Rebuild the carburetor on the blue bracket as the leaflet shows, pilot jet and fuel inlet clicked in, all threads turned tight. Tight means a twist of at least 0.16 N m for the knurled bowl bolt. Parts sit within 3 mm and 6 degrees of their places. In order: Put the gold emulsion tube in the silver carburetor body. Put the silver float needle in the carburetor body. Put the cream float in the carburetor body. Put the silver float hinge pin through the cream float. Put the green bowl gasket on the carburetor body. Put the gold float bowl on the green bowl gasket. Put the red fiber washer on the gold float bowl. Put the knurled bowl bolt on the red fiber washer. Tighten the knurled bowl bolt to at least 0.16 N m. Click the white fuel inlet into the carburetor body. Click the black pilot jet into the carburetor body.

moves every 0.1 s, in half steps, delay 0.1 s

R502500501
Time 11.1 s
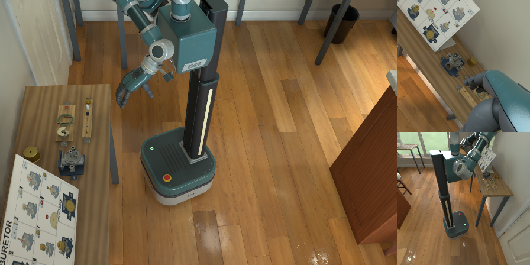C554 R471772479500600500411500455096t515488623i521606624m504606625r487607622l472604602e445686546

Rm500498500
Ri498500500m500481499r500489501l500498501
Ri496500500m500456485r500458494l502476507
Ri495500500m502445462r502437467l506446496
Rm502458456r503449447l507439468
Ri498500500m502482469r502476456l505461455
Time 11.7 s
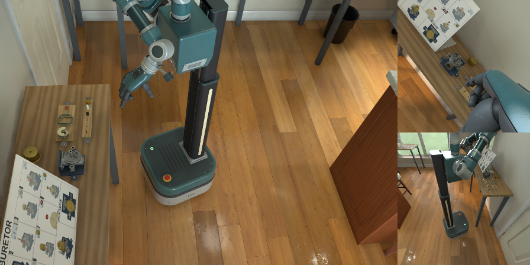C554 R471772479500600500411500455076t515488623i517605624m505553600r488551603l476563606e445687546

Rr501496479l501489465
Rm500499494l500501483
Ri500499500m500500495r500501495
Rt500506501i500494501r500501496l501500497
Rt500511501i500489501e490510497
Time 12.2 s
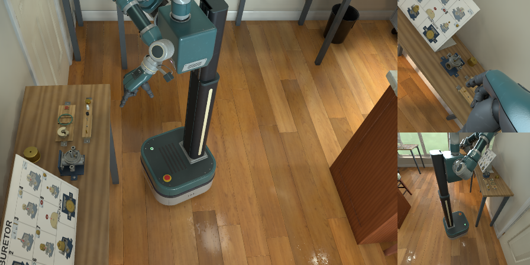C554 R471772479500600500411500455071t515488623i516604624m506544575r490540568l478539561e445686546

Rt500512501i500486498
Rt500511499i499486492
Rt500511494i500486485
Rt500513485i501488485
Rt500511484i501490491
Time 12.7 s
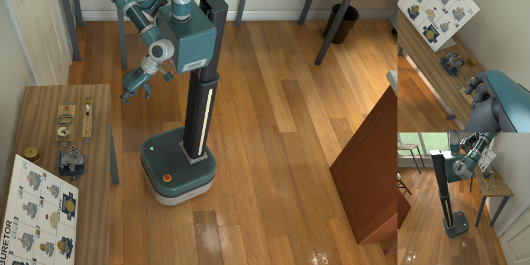C554 R471772479500600500411500455040t515507621i515580614m506544574r490540566l479539560e444688545

Rt500508488i501490497
Rt501510495i501490500
Rt501510498i501488500
Rt502511500i501495500
Rt501508500i501495500
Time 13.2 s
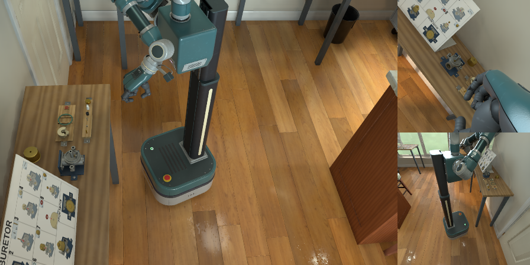C554 R471772479500600500411500455014t517525607i518564608m506544574r490540566l479539560e444688545

hold
Ri500498499
Rt500499498i501494497m500500499r500500498l500500499
Rt500499500i500499500m501500500r500500499
Rt500501500i500499500m500500501
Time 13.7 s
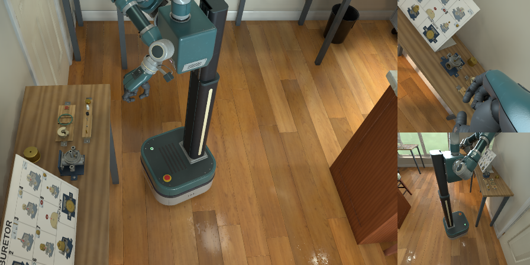C554 R471772479500600500411500455007t517530606i519559607m506544574r490540566l479539559e444688545

Rt501507498i501496498m500500499r500500499l500500499
Rt500502500i499501500m499500500r500500501l500500501
Rt500501500i499502501l500500501
Rm500500501
hold
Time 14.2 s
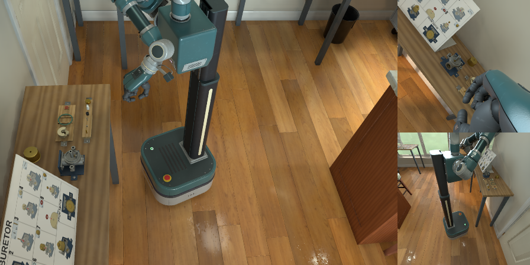C554 R471772479500600500411500455004t518533606i518560608m506543574r490540566l479539560e444688545

hold
hold
hold
R504498501
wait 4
B501505498
B501512494
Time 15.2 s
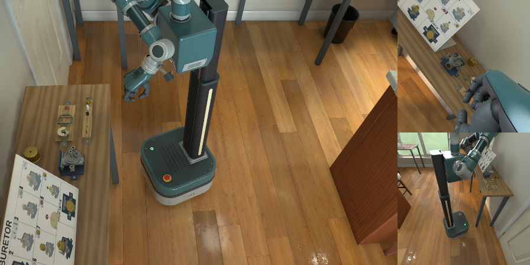C554 R471772479500600500411500455005t517533606i518561608m506543574r490540566l479539560e444688545

B503522489
B504530485
B505538482
B506544479
B507550475
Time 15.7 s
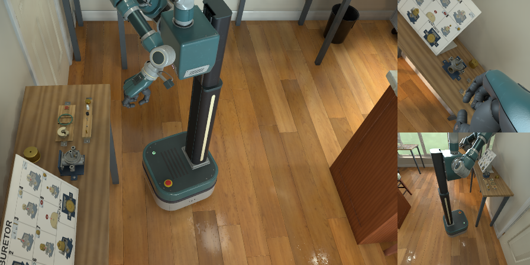C554 R472772470500600500409500459005t517533606i518561608m506543574r490540566l479539560e448688537

B508556472
B508560470
B509564469
B509565468
B510567467
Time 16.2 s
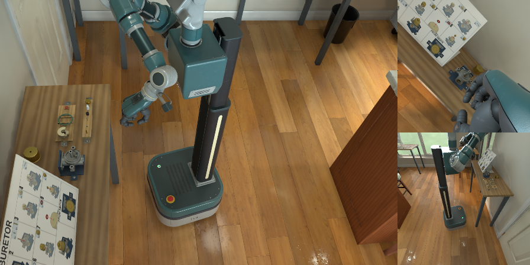C554 R472772447500600500405500468005t517533606i518561608m506543574r490540566l479539560e455688517

B509566467
B509565468
B509563470
B509560471
B508555473
